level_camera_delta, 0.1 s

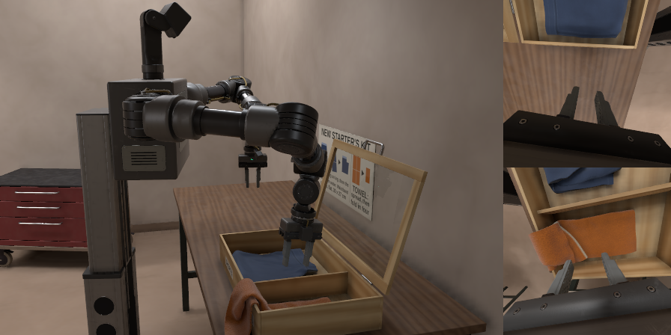R 122 534 1193, -13 99 -4, 94 14 30, 52. L 2 453 1743, 0 100 0, -100 0 -6, 30. Base. Camera 717, 0 22 98, 100 1 0

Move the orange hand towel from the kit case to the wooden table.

R536525509503498492500 L500500500 B500500500
